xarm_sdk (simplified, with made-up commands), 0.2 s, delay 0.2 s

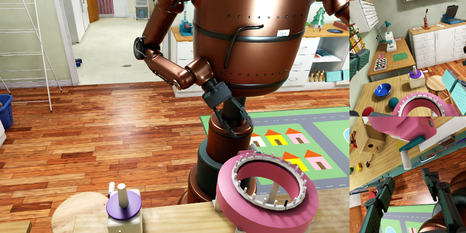R 236 -45 991, 45 56 -70, 4 -79 -61, 60. L 515 51 1320, -8 -99 -14, -90 14 -41, 138. Camera 1007 -358 1557, -83 7 -55, 8 100 1
right.set_servo_cartesian([236.1, -45.3, 991.0, -138.7, -22.0, -15.3])
right.set_gripper_position(370)
left.set_servo_cartesian([515.1, 50.7, 1319.9, -109.2, -64.2, -167.4])
left.set_gripper_position(850)

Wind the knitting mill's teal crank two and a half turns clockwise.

finish()
